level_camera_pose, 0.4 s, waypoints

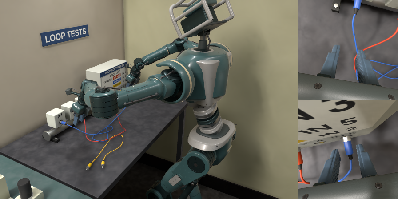R -135 655 1604, -37 91 18, 47 1 88, 30. L -327 596 1047, -36 91 20, 48 0 88, 30. Base. Camera 1524, 1 42 91, 100 -2 0
R466664651463591518547501588030 L418649512464591520548500588030 B500500500

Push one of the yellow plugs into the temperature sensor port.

R480648626475592531579501561030 L423652502459591503508500600030
